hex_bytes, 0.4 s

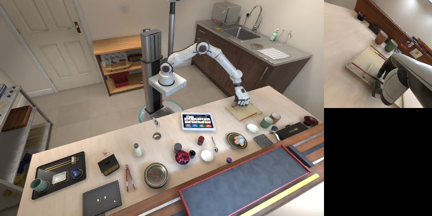R 742 975 990, 0 100 -4, 46 -3 -89, 1, tips 24 50 155, 26 83 157, 9 62 105, -14 57 94, -30 56 85. Base. Camera 985, 0 72 70, 100 0 0

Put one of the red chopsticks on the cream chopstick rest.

7FF8037F5800800800FDE800800800800800800800800800800800800800800800800800800
